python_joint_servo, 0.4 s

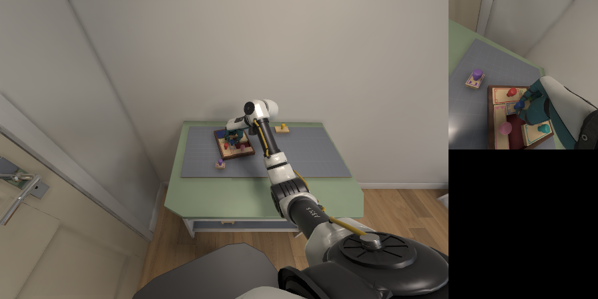R joints 36 21 84 49 -89 -43, 578 -286 61, 3 3 -100, 68 73 4, 5, tips 15 33 124, 15 61 126, 7 45 63, -10 42 57, -22 41 52. Torso joints 306. Base. Camera 98 -35 622, 60 -26 -76, -38 -93 2
arm.servo_j([0.626, 0.367, 1.473, 0.847, -1.551, -0.746])
arm.gripper.move(0.005)
arm.move_thumb(0.015, 0.033, 0.124)
arm.move_index(0.015, 0.061, 0.126)
arm.move_middle(0.007, 0.045, 0.063)
arm.move_ring(-0.010, 0.042, 0.057)
arm.move_little(-0.022, 0.041, 0.052)
torso.move(0.306)
base.move(0.000, 0.000, 0.000)

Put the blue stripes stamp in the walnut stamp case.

arm.servo_j([0.626, 0.368, 1.474, 0.849, -1.552, -0.745])
arm.move_thumb(0.015, 0.032, 0.124)
arm.move_index(0.015, 0.062, 0.126)
arm.move_middle(0.006, 0.044, 0.064)
arm.move_little(-0.021, 0.041, 0.052)
